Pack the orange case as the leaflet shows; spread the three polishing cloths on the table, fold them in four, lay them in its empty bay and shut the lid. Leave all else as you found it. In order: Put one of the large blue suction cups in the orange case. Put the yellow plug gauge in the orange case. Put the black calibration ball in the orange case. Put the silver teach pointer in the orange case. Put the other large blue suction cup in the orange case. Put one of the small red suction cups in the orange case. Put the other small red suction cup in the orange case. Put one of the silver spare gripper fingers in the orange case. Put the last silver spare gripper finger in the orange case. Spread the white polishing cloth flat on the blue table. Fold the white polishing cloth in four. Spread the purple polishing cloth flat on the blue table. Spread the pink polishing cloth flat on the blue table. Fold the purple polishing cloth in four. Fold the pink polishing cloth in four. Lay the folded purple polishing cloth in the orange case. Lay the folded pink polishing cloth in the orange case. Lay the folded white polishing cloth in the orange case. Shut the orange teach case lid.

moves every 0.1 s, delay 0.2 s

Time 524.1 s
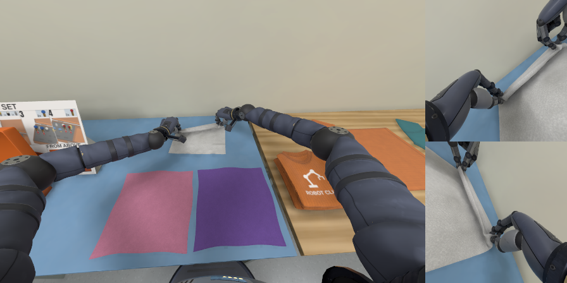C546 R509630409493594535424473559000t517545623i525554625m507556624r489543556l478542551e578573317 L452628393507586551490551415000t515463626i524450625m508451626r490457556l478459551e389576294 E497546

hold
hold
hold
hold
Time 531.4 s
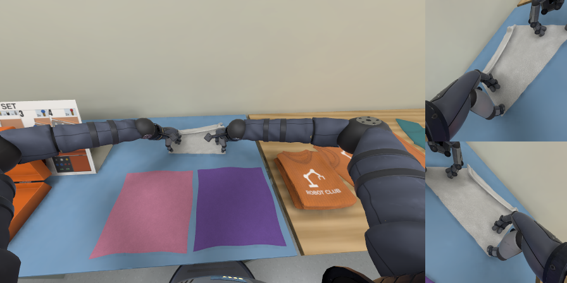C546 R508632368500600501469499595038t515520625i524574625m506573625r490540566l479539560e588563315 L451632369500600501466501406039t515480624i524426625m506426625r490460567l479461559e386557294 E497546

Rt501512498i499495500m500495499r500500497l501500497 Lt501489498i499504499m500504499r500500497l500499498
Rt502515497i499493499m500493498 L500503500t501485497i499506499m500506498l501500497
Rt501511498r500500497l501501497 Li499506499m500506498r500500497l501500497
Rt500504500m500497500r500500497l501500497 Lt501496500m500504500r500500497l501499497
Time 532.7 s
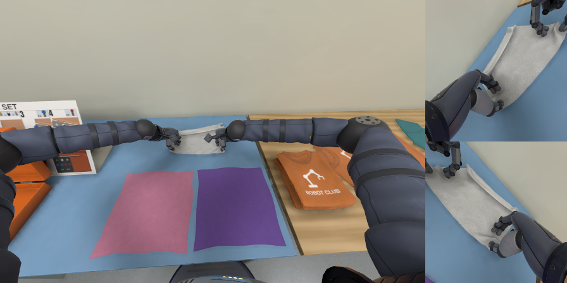C546 R508633368500600502469498595022t515531624i524567625m506567625r490540563l479539557e588563315 L451633369501600502466502406022t515470624i524433625m506433625r490459565l479461559e386558294 E497546

Rr500500497l501500497 Lt501489497l501500497
Rt500503500i500499500r500500497l501501497 Lt501495498r500500497l501499497
Rt500499501r500500497l501501498 L500501500t500501501r500500497
Rt500497501m500501500l500501498 Lt499505502i500499501m500499501l500500498
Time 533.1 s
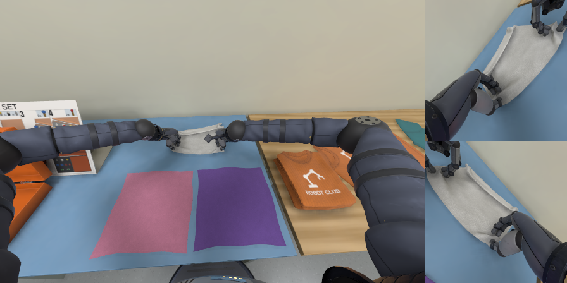C546 R508633368500600502469498595012t516537622i523563624m506563624r490540563l479539556e588563315 L451633369501600502466502406010t516461622i523437624m506437624r490459563l479461557e386558294 E497546

Rr500501498 Lt499505502m500498501r500499497l500500498
Rt499496501i500501501m500501501r500501500l500500501 Lm500499501r500499499
Rr500500502 Lt500503501r500499500l500499500
Rt499496501l500499502 Lr500500502l500500502
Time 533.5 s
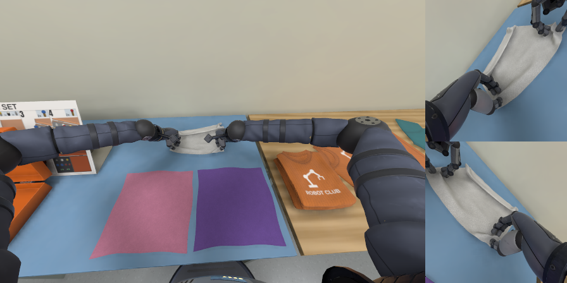C546 R508633368500600502469498595012t516537623i523563624m506564624r490541560l479540554e588563315 L451633369501600502466503406011t516463623i523437625m506437624r490459560l479460554e386558294 E497546

Rr500500502l500499502 Lt500503501i501499500r500500503
Rt500499501m500499500r500500502 Lt500501500r500501503l500501502
Rt500504499i500498499m500497499 Lt500497500i500502500m500502500r500500501
Rt501509498i500495499m500495499r500501498l501501498 Lt501492498i499504499m500505499r500500498l500500499
Rt501511497i499494499m500494498r500500497 Lt501490497i499505499m500505498l501499498
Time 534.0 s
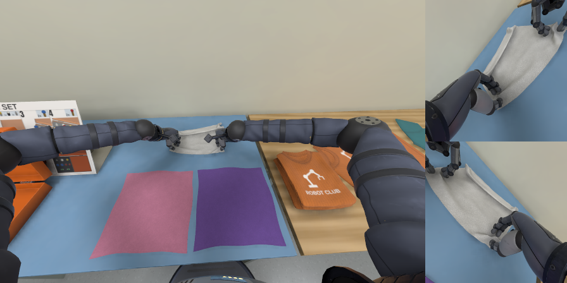C546 R507633368499600502469498595014t515535623i523563625m506564625r490541562l478539557e588563315 L451633369501600502466502406013t515465623i524436625m506436625r490459562l478460556e386558294 E497546

Ri499495499 Lt501491497i499505498m499505498r500500497
Rt500505498i499496499m500497499r499500497l500500498 Li500504499r499500497l501499498
Rt500504499i500496499m500497499l500500498 Ll500499498
Rr500501497 Lr500499497l500500498
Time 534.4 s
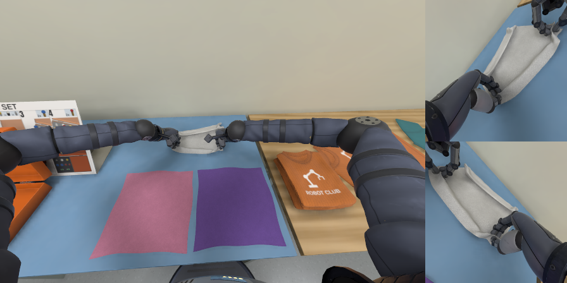C546 R507633368499600502469498595000t516544621i523559624m506558623r490541560l479540555e588563315 L451633369501600502466502406000t516456621i523440624m506441623r490459560l479460555e386558294 E497546

Rt500505499l500501498 Lm500502500r500499498l500500498
Ri499495499m500497499r500501498 Li499503499l500499498
Rt500505498 Lr500499499
Rt500506498r499501499l500501499 Lt500497499
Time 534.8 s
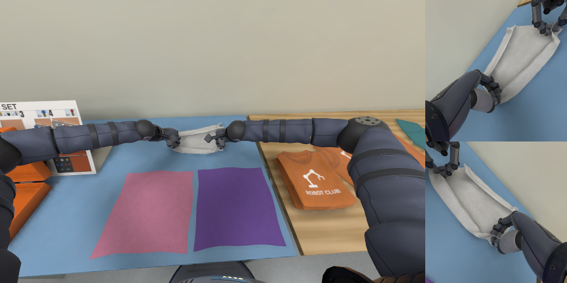C546 R508633368499600502469498595000t516544622i523559624m506557623r490542557l478541552e588564315 L451633369501600502466502406000t516455621i523441624m506443623r490458557l478459552e386558294 E497546

R500500500i499494498m499496499 L500499500r500499499
R501497500r500501499 L500497500
R500494500 L500494501
R500491500 L500490501i500503499
R500487501t501507497 L500487501
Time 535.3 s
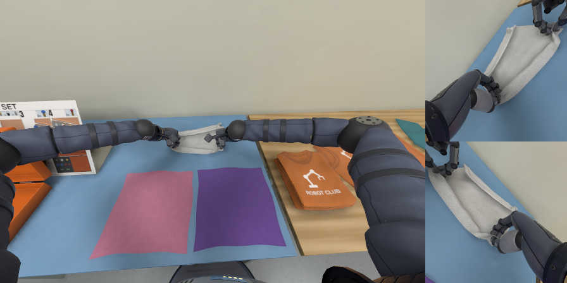C546 R508633368500600502469498595000t516544622i523558625m506556624r490543556l478542551e588563314 L451633369501600502466502406000t516455621i523441624m506443623r490457556l478458551e386558294 E497546

R500484503 L500484502
R500483505 L500484504
R500484505 L500485505
R500490503 L500489504
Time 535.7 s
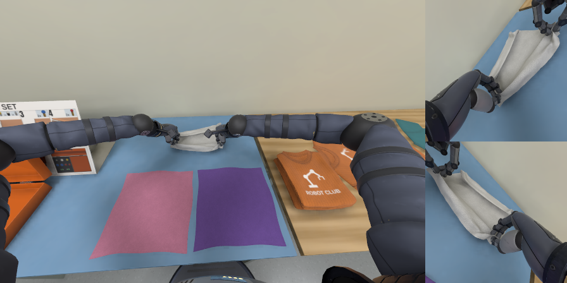C546 R508627369499600502469498595000t516544622i523558625m506556624r490543556l478542551e589561314 L451627370501600502466502406000t516455621i523442624m506443623r490457556l478458551e385556293 E497546

hold
hold
hold
R499496502501500500500 L500497501501500500500
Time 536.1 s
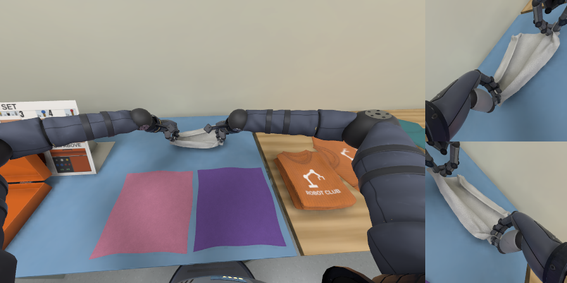C546 R508624370500600502469498595000t516544622i523558625m506556624r490543556l478542551e589559315 L450624371501600502466502406000t516455621i523442624m506443623r490457556l478458551e385554293 E497546

R499492504502499500500 L500492502502499500500e500495500
R499485506503499500500 L499485504503499500500e500490499
R499480507503499500500e500489500 L498480506503498500500e500491499
R499476509504498500500e500487500 L498476508504498500500e499492498
R498471512505498500500e501485499 L498471510505497500500
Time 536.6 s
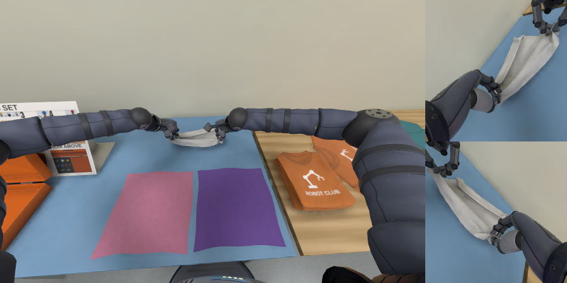C546 R507620372499600504468496595000t516544622i523558625m506556624r490543556l478542551e589558315 L450621372501600505467505406000t516455621i523442624m506443623r490457556l478458551e385552293 E497546

R498471513505498500500e499489500 L497471510505497501500
R497470514506498500500e498488500 L498470511505498501500
R498471515506498501500e498489500 L498471513505498501500
R498472516505498501500e497489500 L498473514505498500500
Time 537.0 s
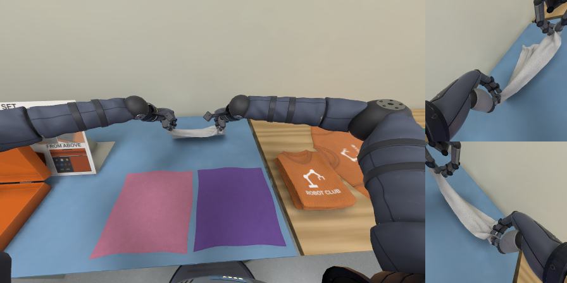C546 R506609377499599511466490593000t516544622i523558625m506556624r490543556l478542551e588552315 L449609376500599511471511405000t516455621i523442624m506443623r490457556l478458551e385548292 E497546

R498473518505499500500 L498473516505498500500
R497475519506499500500 L497474517505499500500
R497476521506499500500 L497475519505499501500
R498477523505499501500 L498477521505499501500
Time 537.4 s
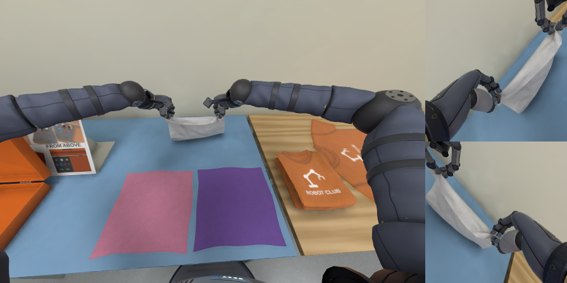C546 R505596384498598518464482591000t516544622i523558625m506556624r490543556l478542551e587547315 L448597382499598518473517405000t516455621i523442624m506443623r490457556l478458551e386543293 E497546

R498478524504500501500 L499478522505500500500
R499479524505500500500 L498479522505500500500
R498479524505500500500 L498479523505500500500e511494508
R498479525505500501500 L498479523505500500500e512492508
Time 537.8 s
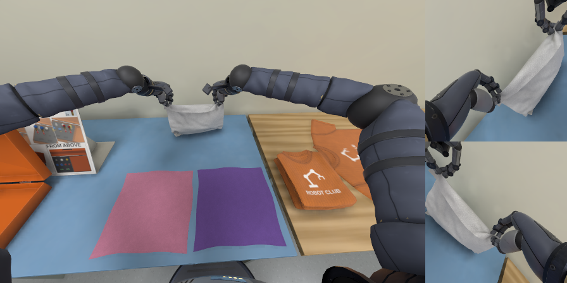C546 R504587394497597525463475590000t516544622i523558625m506556624r490543556l478542551e583544316 L447587391498597525474524406000t516455621i523442624m506443623r490457556l478458551e389541295 E497546

R498479525505500501500 L498480523505500501500
R498481525505500500500 L498480523505500501500
R498483522504500500500 L498482521504500500500
R499485518504500500500 L498485517504499500500
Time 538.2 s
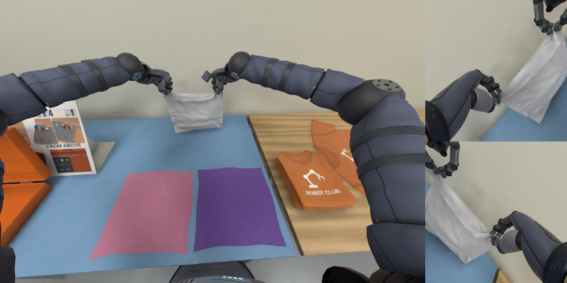C546 R503578405497595532463469588000t516544622i523558625m506556624r490543556l478542551e577543318 L446578402497595532474530408000t516455621i523442624m506443623r490457556l478458551e394539298 E497546

R499488513 L499489513
R499491509502500501500 L500491509502500500500
R500495505 L499495505
R500499502501501500500 L499499501501500500500
